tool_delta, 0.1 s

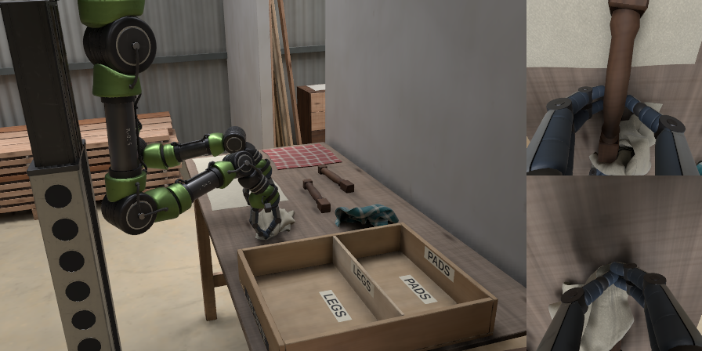R -20 669 1304, 0 100 0, -97 0 -23, 0, tips 0 -3 145, 12 3 146, -12 5 146. L -40 657 1506, 0 100 0, 99 0 12, 24, tips 0 21 145, 12 -19 147, -12 -20 147. Base. Camera 685, -2 35 94, 100 4 0

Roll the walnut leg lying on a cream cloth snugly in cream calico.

R501502505499500500500t500503499i500497499m500498499 L504496498500500498485t500483494i500514495m500515495 B500500500
